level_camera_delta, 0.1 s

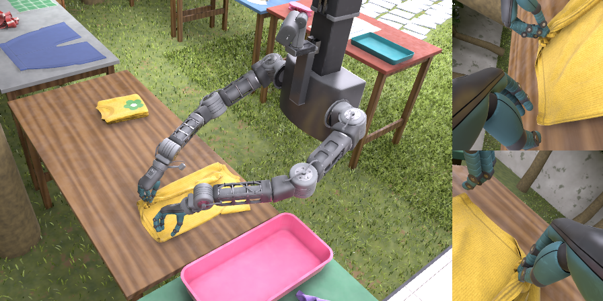R -231 1294 1240, -8 99 -9, -66 -12 -74, 0, tips 15 40 125, 21 47 124, 4 51 127, -12 47 122. L -140 1271 1064, -23 91 -35, 87 3 -49, 34, tips 15 -22 124, 21 -71 125, 4 -71 125, -12 -71 121. Base. Camera 1335, 4 63 77, 100 -6 0

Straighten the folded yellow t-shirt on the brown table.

R501499492498500502500t506546474i497479488m500485491r500500500 L500500500500500500499t500500500i500499500m500500500r499500500 B500500500
